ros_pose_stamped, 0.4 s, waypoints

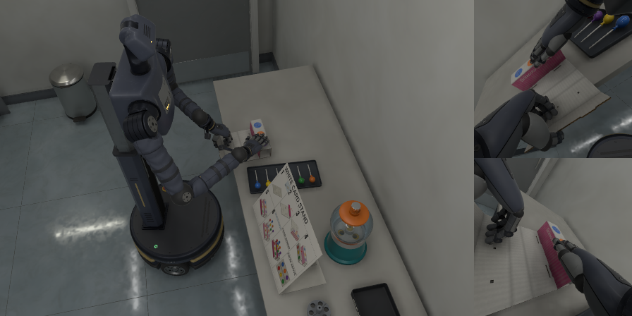R 460 30 782, 13 21 -97, 40 88 24, 30, tips 55 104 74, 27 143 97, 4 155 101, -18 144 98, -40 122 85. L 307 91 780, -10 -3 -99, -96 -25 11, 30, tips 15 -22 125, 21 -67 125, 4 -66 125, -13 -65 122, -28 -66 110. Base. Camera 539 -1342 2453, -7 63 -78, 100 4 -6
right_pose: {position: {x: 0.4599, y: 0.0303, z: 0.7824}, orientation: {x: 0.210, y: 0.970, z: 0.118, w: 0.039}}
right_gripper: {position: 0.0303}
right_thumb: {thumb_x: 0.0553, thumb_y: 0.1037, thumb_z: 0.0743}
right_index: {index_x: 0.0268, index_y: 0.1432, index_z: 0.0970}
right_middle: {middle_x: 0.0045, middle_y: 0.1546, middle_z: 0.1005}
right_ring: {ring_x: -0.0178, ring_y: 0.1442, ring_z: 0.0980}
right_little: {little_x: -0.0398, little_y: 0.1225, little_z: 0.0855}
left_pose: {position: {x: 0.3074, y: 0.0912, z: 0.7801}, orientation: {x: 0.791, y: -0.610, z: -0.031, w: 0.042}}
left_gripper: {position: 0.0299}
left_thumb: {thumb_x: 0.0149, thumb_y: -0.0215, thumb_z: 0.1249}
left_index: {index_x: 0.0209, index_y: -0.0667, index_z: 0.1248}
left_middle: {middle_x: 0.0040, middle_y: -0.0660, middle_z: 0.1250}
left_ring: {ring_x: -0.0128, ring_y: -0.0647, ring_z: 0.1218}
left_little: {little_x: -0.0275, little_y: -0.0662, little_z: 0.1096}
base: {forward: 0.0000, left: 0.0000, turn_left: 0.000}

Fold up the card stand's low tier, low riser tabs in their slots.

right_pose: {position: {x: 0.4544, y: 0.0211, z: 0.7524}, orientation: {x: 0.213, y: 0.976, z: 0.051, w: 0.011}}
right_gripper: {position: 0.0151}
right_thumb: {thumb_x: 0.0554, thumb_y: 0.1036, thumb_z: 0.0743}
right_index: {index_x: 0.0262, index_y: 0.1282, index_z: 0.1105}
right_middle: {middle_x: 0.0037, middle_y: 0.1256, middle_z: 0.1236}
right_ring: {ring_x: -0.0174, ring_y: 0.1349, ring_z: 0.1069}
right_little: {little_x: -0.0398, little_y: 0.1226, little_z: 0.0854}
left_pose: {position: {x: 0.3288, y: 0.0975, z: 0.7863}, orientation: {x: 0.786, y: -0.606, z: -0.077, w: 0.095}}
left_gripper: {position: 0.0096}
left_thumb: {thumb_x: 0.0168, thumb_y: -0.0414, thumb_z: 0.1203}
left_index: {index_x: 0.0209, index_y: -0.0598, index_z: 0.1232}
left_middle: {middle_x: 0.0040, middle_y: -0.0649, middle_z: 0.1242}
left_ring: {ring_x: -0.0128, ring_y: -0.0632, ring_z: 0.1218}
left_little: {little_x: -0.0275, little_y: -0.0645, little_z: 0.1095}
